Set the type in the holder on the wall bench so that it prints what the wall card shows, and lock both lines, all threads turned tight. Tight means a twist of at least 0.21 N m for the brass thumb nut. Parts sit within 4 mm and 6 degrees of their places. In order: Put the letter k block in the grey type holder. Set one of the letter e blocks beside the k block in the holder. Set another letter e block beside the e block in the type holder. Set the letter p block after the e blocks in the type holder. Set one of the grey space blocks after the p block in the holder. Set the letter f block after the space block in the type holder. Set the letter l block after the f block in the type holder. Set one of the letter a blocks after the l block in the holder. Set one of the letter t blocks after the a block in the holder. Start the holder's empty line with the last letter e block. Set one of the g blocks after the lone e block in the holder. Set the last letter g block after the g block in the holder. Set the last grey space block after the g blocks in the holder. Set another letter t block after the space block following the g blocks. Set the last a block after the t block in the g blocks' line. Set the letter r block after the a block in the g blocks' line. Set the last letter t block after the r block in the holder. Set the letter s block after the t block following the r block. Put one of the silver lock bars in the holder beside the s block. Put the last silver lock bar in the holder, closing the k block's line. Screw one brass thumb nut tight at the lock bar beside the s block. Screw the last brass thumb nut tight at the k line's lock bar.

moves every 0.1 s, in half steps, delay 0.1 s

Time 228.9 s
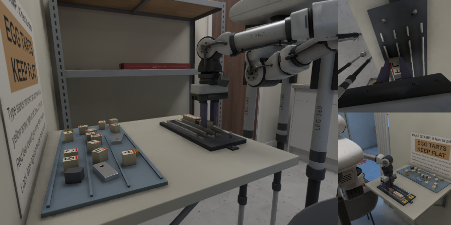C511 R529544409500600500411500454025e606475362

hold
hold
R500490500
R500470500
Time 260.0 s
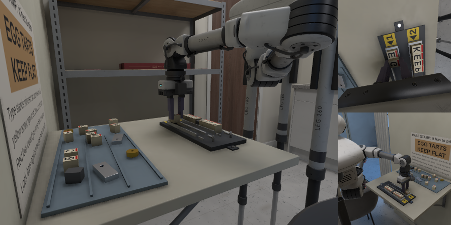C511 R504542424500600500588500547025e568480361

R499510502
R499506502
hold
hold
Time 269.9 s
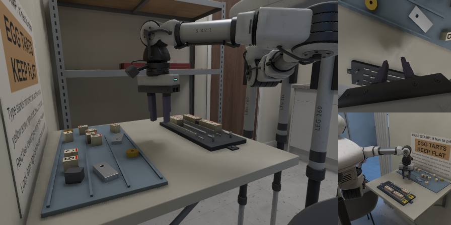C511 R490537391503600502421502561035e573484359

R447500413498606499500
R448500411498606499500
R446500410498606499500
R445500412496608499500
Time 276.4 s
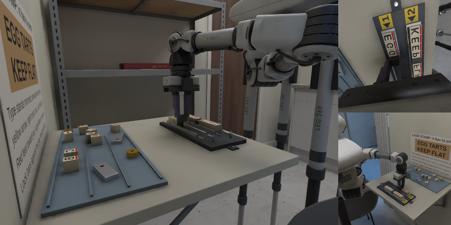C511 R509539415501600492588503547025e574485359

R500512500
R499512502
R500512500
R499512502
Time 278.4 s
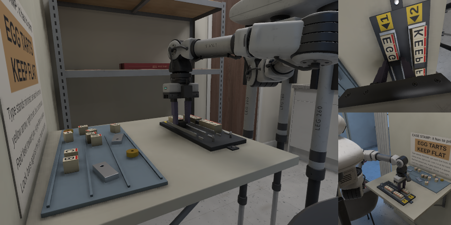C511 R508544415501600492588503547035e573488358

R496466499
R490468497
R475478492501496498500
R452488487502492499500
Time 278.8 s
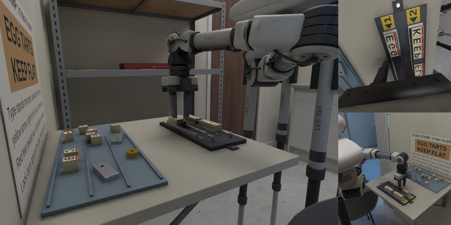C511 R507538415501600492588503547035e573485359

R423494479502486501500
R399498469504482501500
R385498465504478501500
R379500465503478503500
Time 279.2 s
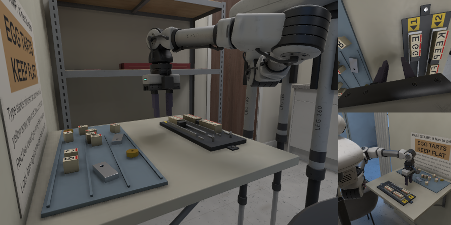C511 R490537410503600495583501556035e564484361

R377500464503478503500
R378500463503478503500
R378500463503478503500
R377500464503478505500
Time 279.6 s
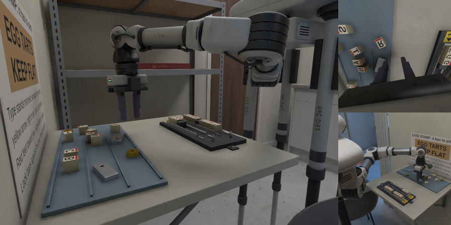C511 R465537402502600498573500569035e548485367

R385504467503480505500
R406510471501484504500
R435514480501488502500
R462512488499492502500
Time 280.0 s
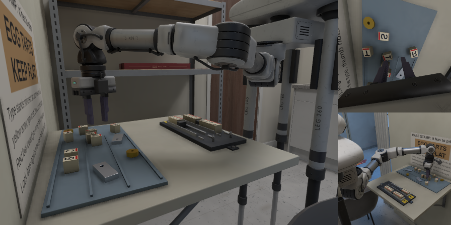C511 R444538396501600500563500577035e533487376

R481508494499496502500
R492508498
R498508499
hold
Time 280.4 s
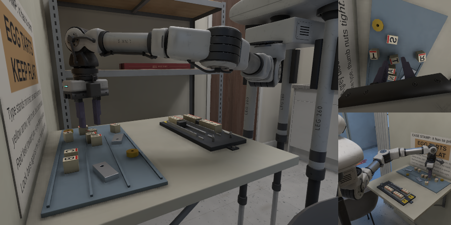C511 R441540395500600500561500579035e529488379

hold
hold
R501514498
R499526498500498500500
R499530498
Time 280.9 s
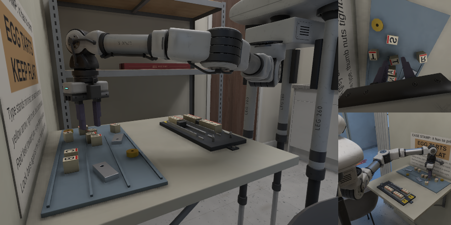C511 R441542395500600500561500579035e529489378

R500520500500500500482
R500510500
hold
hold
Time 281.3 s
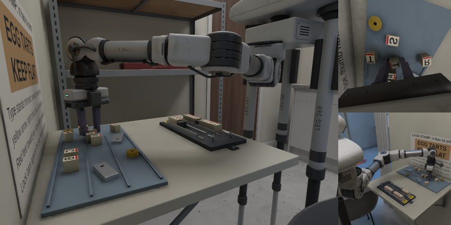C511 R441546394500600500561500579026e529491378

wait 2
R500496500
R500474500500500500490
R502450501500498500500
R506448502500494500500
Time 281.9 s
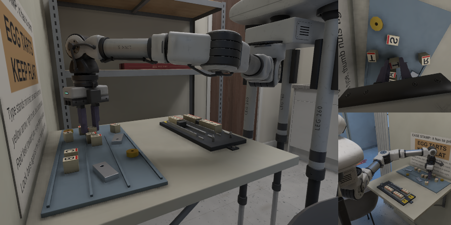C511 R440542394500600500561500579025e529491378

R513462504500484500500
R532478506500464500500
R553486510500444500500e541494469
R573494514502422501500e558490459
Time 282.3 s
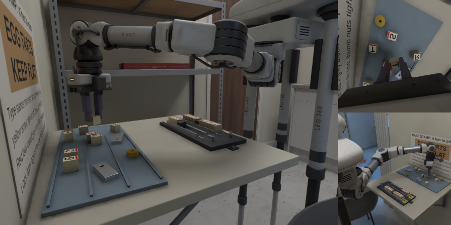C511 R445535395500600499546501589025e532486377

R586498518502406499500e569484458
R592500520502398499500e572480461
R594500520502398499500
R594502520501398498500
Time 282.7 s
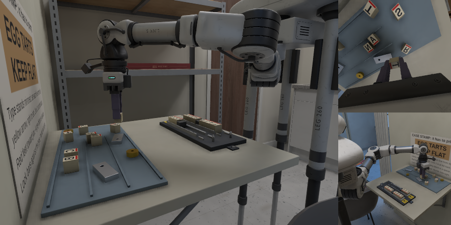C511 R462535399499600500482500598025e545483369

R594502520501396498500
R594500520502396499500
R595500518502396499500
R595500519502398499500e576484485
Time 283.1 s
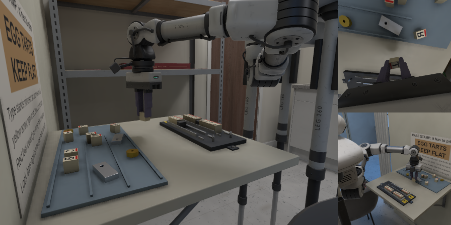C511 R481535403499600500421499561025e561477364

R594500520501398498500e572498484
R594502520501396498500e574488491
R590502519501400498500e572500491
R574502516502416499500e561506493
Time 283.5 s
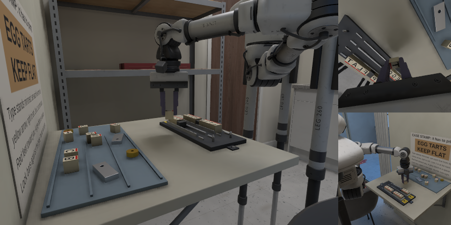C511 R501535407500600499400500493025e576473361

R555504511502438499500e547500498
R534506506501460498500e529492501
R520506504500480500500
R506506502500492500500
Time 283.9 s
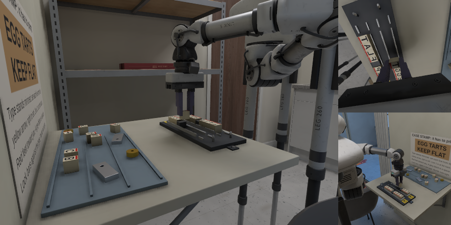C511 R511536410500600500411500455025e586473361

R500506500
hold
R500502500
hold
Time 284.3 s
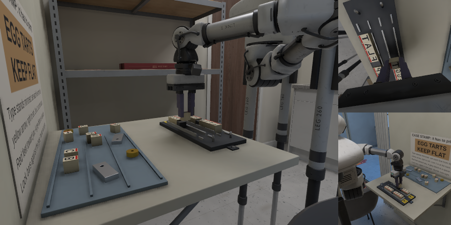C511 R511537410500600500412500453025e587473361

hold
R500512500
R500522500500502500500
R500528500
R499528502
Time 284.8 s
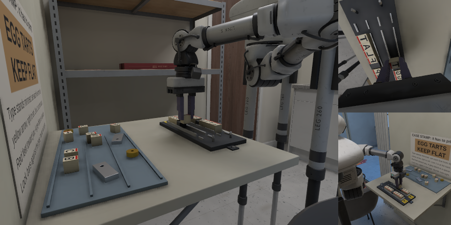C511 R511540410500600500411500454025e587474360

R499522504
R497516503
R499510504
R499506502
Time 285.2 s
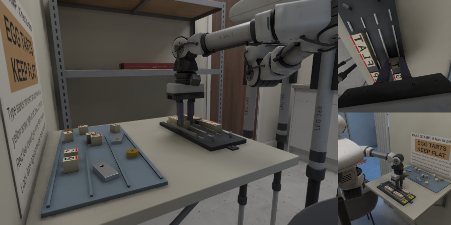C511 R511544410500600500411500454025e585476360

R500504500
hold
hold
R500502500500500500510
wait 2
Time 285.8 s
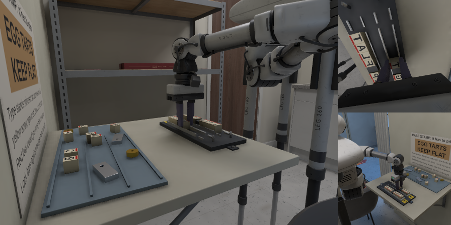C511 R511544410500600500411500454025e585476360

hold
R501488498
R501470498
R496462499
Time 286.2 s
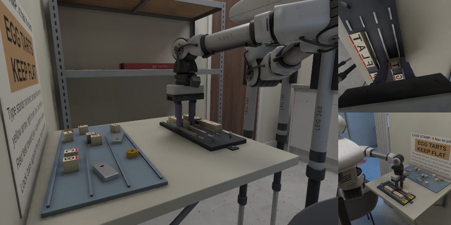C511 R511544410500600500411500454035e585476360

R489468496
R471482491
R446490479
R420494469500498500500
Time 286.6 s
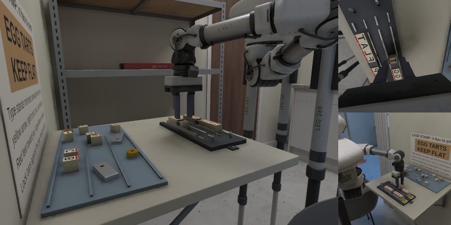C511 R508538409500600500411500454035e584473361

R397496462e423510506
R385498459e414520507
R382500456e410518514
R380502455499498502500e413516519
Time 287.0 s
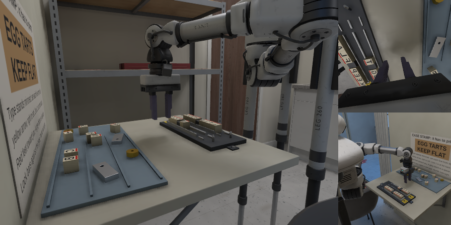C511 R489537402500600500412500453035e570475362

R380500455
R380500455499498502500
R380500455
R391506460499498502500
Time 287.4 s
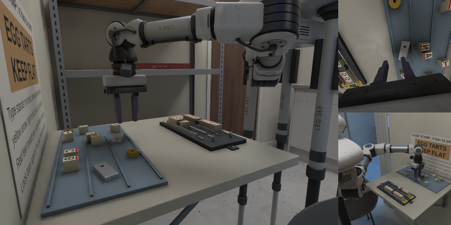C511 R465537393500600501412501452035e551478367

R414512467
R442514478
R466512488
R485510493
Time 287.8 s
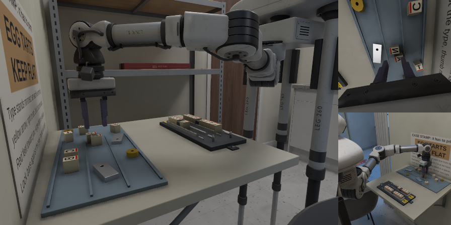C511 R447539386500600501413501451035e536482375

R495508496
hold
R500502500
hold
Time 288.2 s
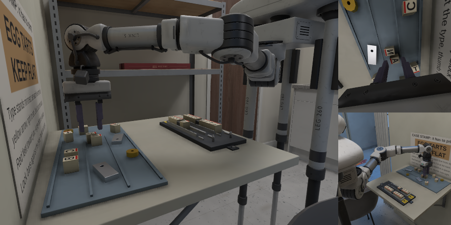C511 R445540385500600500413500451035e535483375

hold
R500514500
R500528500500498500500
R501530498
R500522500500500500482
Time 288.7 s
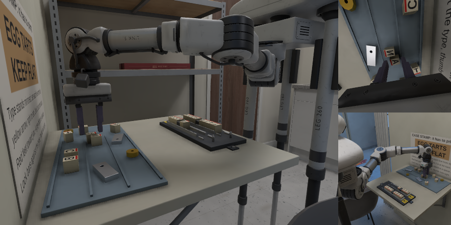C511 R445543385500600500413500451035e535485375

R500510500
hold
hold
R500500500
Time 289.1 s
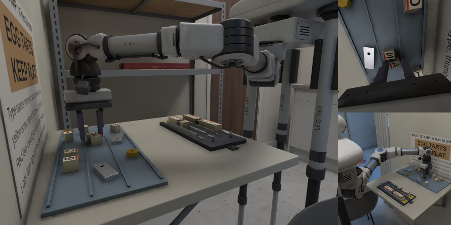C511 R445546385500600500413500451030e535486375

hold
R500496500
R500472500
R500450500
R507448504
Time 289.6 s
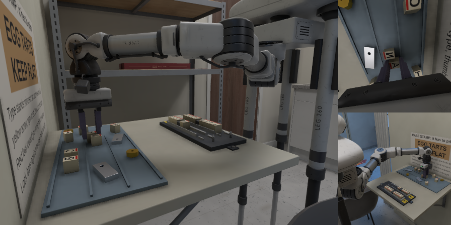C511 R445544385500600500413500451025e535485375

R519464506
R543478511
R569486519
R596492527
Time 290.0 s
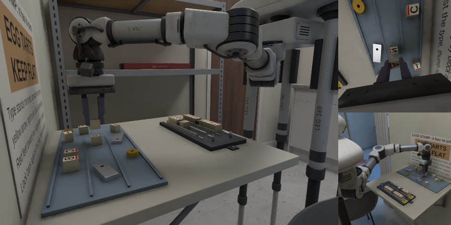C511 R449536386500600500413500451025e539480374

R615498533501502498500e593486457
R623500536e598488461
R625502536501502498500e600488468
R627500537
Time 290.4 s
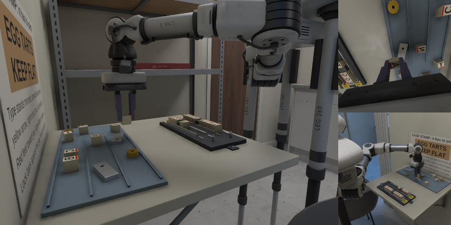C511 R471535393499600500412499452025e557477365

R627500537
R627500537501502498500
R621502535
R602504529e581502495
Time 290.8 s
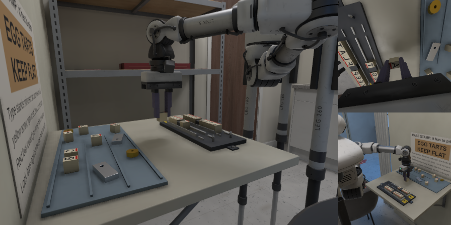C511 R496535400499600499412499453025e578473361

R577504521
R546506514
R525506508
R510508503
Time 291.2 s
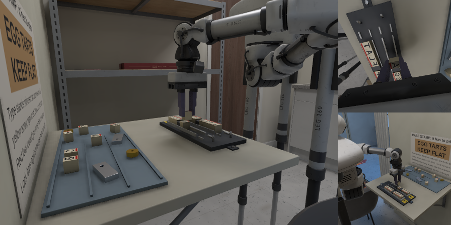C511 R513535405499600499412499453025e591473361

R502508501
hold
R500500500500502500500
R500500500
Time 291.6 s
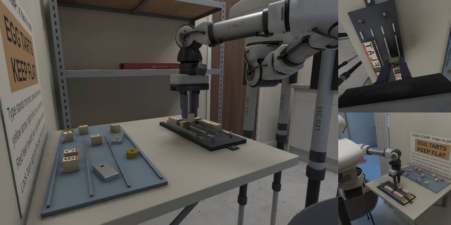C511 R514537405500600500412500453025e592474361

hold
hold
R500510500
R498522501502502501500
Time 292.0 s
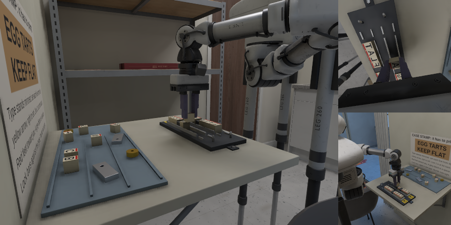C511 R514537405500600500411500454025e592474361

R498528501
R499528502
R499522504
R499516504
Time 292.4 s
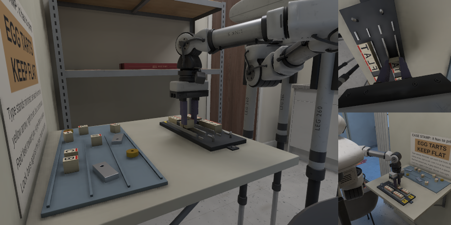C511 R514542406500600501411500454025e591476360

R499510502
R500506500
hold
R500502500
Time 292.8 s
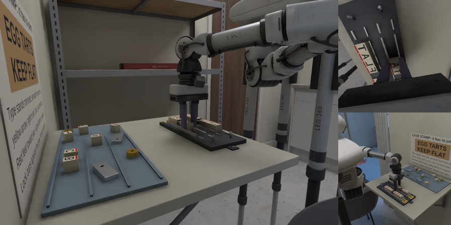C511 R513544406500600500411500454025e591477360

hold
hold
R500500500500500500510
hold
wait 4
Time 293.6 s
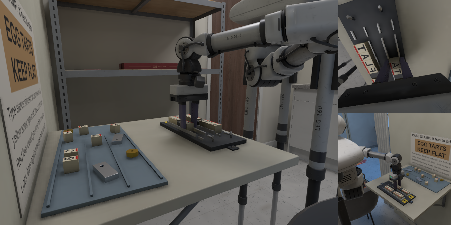C511 R513544406500600500411500454035e590477360

R500496500
R500480500
R498464499
R492464500500504500500
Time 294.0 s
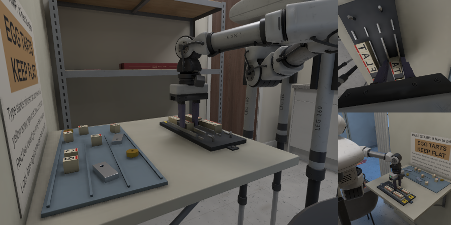C511 R513543406500600500411500454035e591476360

R481476500500510500500
R455486503500526500500
R430492504498540499500
R400496505500556500500e397522502
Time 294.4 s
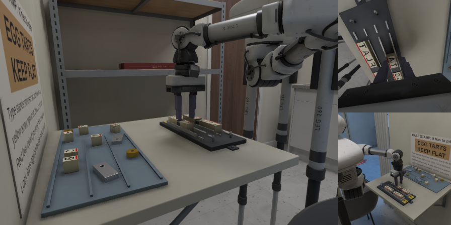C511 R509537406500600500407500462035e587474360

R381498506500566500500e383528508
R372500507500570500500e380530516
R372500507499572502500
R372502507499572502500
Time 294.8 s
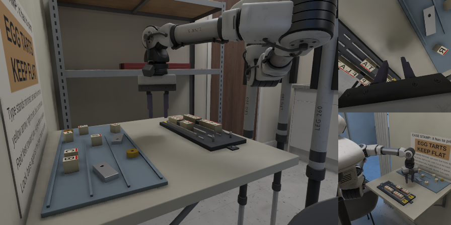C511 R486537407501600501400501505035e564479362

R375502506499570502500
R394508505499558502500
R422514503499544502500
R453512502499528502500
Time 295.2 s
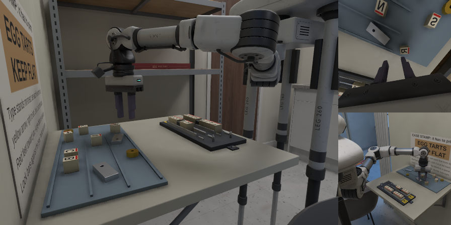C511 R462538408501600501414501550035e543484370

R475508501499514502500
R490508499
R496508499
R500504500499500502500
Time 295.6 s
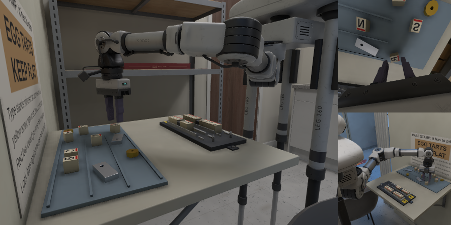C511 R455540409501600501421500561035e537486373

hold
hold
hold
R500514500
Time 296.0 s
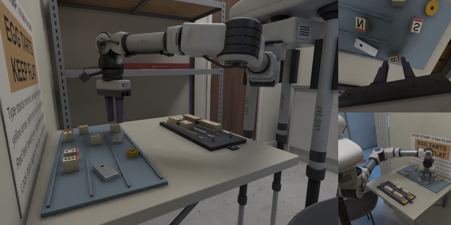C511 R455540409500600500421500561035e538486373

R501526502
R502530501
R500522500500500500482
hold
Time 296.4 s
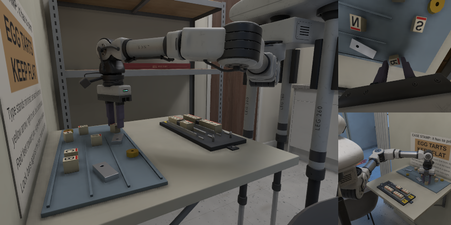C511 R455545409500600500421500561035e538488372

hold
R500500500
hold
hold
